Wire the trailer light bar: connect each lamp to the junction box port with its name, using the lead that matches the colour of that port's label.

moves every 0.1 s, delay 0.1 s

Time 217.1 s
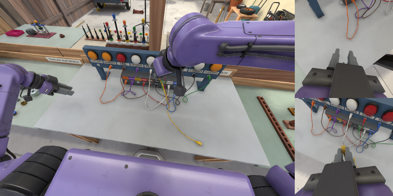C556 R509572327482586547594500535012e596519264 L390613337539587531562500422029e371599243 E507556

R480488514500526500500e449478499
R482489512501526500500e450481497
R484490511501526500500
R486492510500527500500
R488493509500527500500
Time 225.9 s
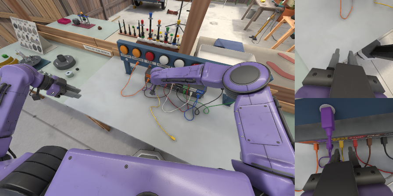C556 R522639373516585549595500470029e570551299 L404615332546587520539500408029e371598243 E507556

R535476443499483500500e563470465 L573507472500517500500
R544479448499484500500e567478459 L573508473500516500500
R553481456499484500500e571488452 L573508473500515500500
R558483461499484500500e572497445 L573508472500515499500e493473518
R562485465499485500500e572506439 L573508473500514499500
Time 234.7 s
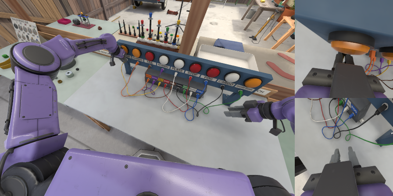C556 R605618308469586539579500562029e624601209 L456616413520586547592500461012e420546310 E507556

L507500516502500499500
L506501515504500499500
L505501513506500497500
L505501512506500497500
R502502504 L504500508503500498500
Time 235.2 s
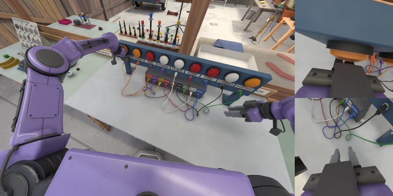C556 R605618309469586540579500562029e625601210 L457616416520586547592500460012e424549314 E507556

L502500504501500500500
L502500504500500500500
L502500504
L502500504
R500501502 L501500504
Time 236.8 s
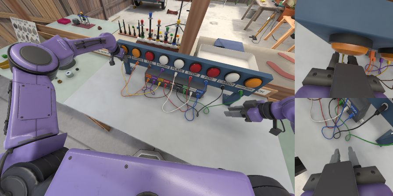C556 R604619308469587539579501562029e624601208 L455614411520586547592500461029e418546309 E507556

L475486442
L475487440
L475488440
L475489440e463477451
L475489440
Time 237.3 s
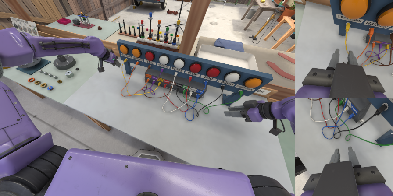C556 R605618308469586539579501562029e624601208 L446608389520585548592500461029e404531293 E507556

L475490442
L476491445
L481494456
L489496472
L495499487
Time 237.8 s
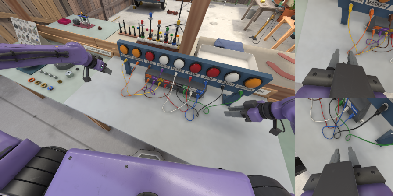C556 R605618308469586539579500562029e624601209 L437605368520585548592500461029e392525274 E507556

hold
hold
hold
hold
hold
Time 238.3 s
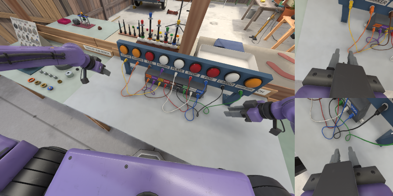C556 R605618308469587539579500562029e624601208 L436605366520586547592500461029e390525271 E507556

hold
hold
hold
hold
hold
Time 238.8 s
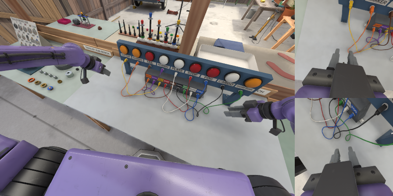C556 R605618308469587539579500562029e624601208 L436605366520586547592500461029e390525271 E507556

hold
hold
hold
hold
hold
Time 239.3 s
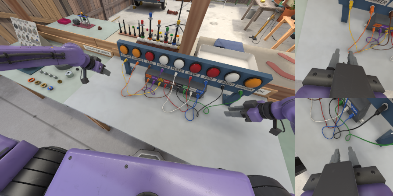C556 R605618308469586539579500562029e624601208 L436605366520586547592500461029e390525271 E507556

done
